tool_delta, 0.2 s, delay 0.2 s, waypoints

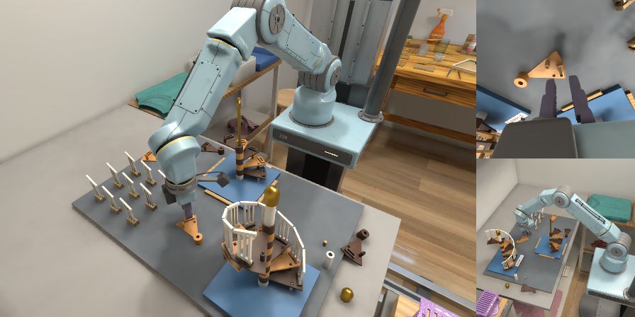R -127 507 418, 0 100 0, -44 0 90, 19. Base. Camera 566, -1 64 77, 100 1 0

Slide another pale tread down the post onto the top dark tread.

R500502522
